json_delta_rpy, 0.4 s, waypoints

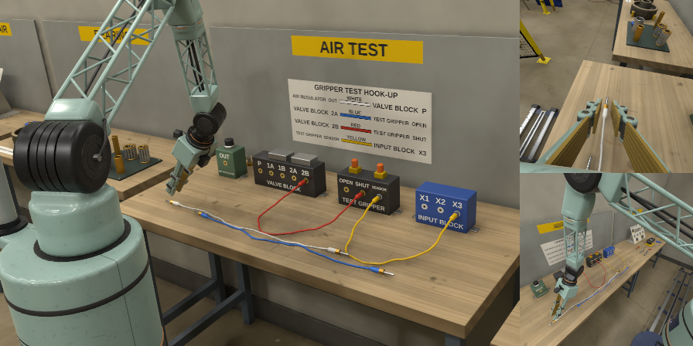R 701 472 75, -3 60 -80, 100 4 0, 25. Base. Camera -595 -1039 909, 70 60 -38, 62 -78 -10

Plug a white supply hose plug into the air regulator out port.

{"arm": {"position": {"x": 0.5, "y": 1.6, "z": -45.0}, "rotation": {"roll": 0.9, "pitch": 0.1, "yaw": -1.5}}}
